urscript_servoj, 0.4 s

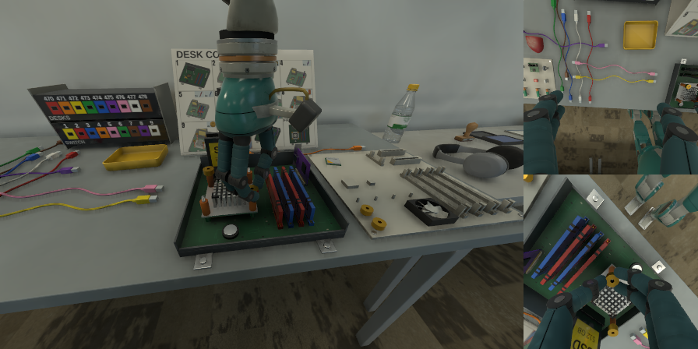R joints 99 40 -87 105 88 -76 -50, 411 -29 75, 1 0 -100, -73 69 -1, 8, tips 0 -14 145, 12 12 147, -12 12 147. L joints 99 77 -62 80 -81 107 -62, 512 372 313, 0 1 -100, 0 -100 -1, 126, tips 0 75 145, 12 -74 147, -12 -74 147. Torso joints 466. Base. Head -8 33. Camera 196 -12 234, 83 -12 -54, -14 -99 0
servoj([1.7207, 0.6927, -1.5216, 1.8344, 1.5341, -1.3201, -0.8790]) # right
rq_move(238) # right
set_thumb([0.000, -0.014, 0.145]) # right
set_index([0.012, 0.012, 0.147]) # right
set_middle([-0.012, 0.012, 0.147]) # right
servoj([1.7227, 1.3402, -1.0839, 1.3924, -1.4064, 1.8716, -1.0884]) # left
rq_move(0) # left
set_thumb([0.000, 0.075, 0.145]) # left
set_index([0.012, -0.074, 0.147]) # left
set_middle([-0.012, -0.074, 0.147]) # left
set_torso([0.466])
set_base([0.000, 0.000, 0.0000])
set_head([-0.1412, 0.5748])

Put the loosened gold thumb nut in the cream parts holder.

servoj([1.7304, 0.6913, -1.5277, 1.8291, 1.5454, -1.3120, -1.7313]) # right
rq_move(255) # right
set_thumb([0.000, 0.003, 0.138]) # right
set_index([0.012, 0.000, 0.141]) # right
set_middle([-0.012, -0.001, 0.142]) # right
